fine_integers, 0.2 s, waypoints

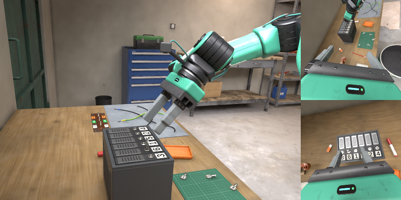R 695 -115 221, 64 -10 -76, -14 -99 1, 60. L 561 212 360, 27 -76 -59, -91 0 -42, 110. Camera 935 330 422, -44 -85 -28, -89 45 4
69469,-11521,22068,28878,-1987,10577,5994,56120,21164,36011,16173,-19819,12293,11000

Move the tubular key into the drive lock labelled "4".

70227,-11497,20302,28826,-2363,10403,5994,56080,21127,36044,16168,-19833,12302,11000
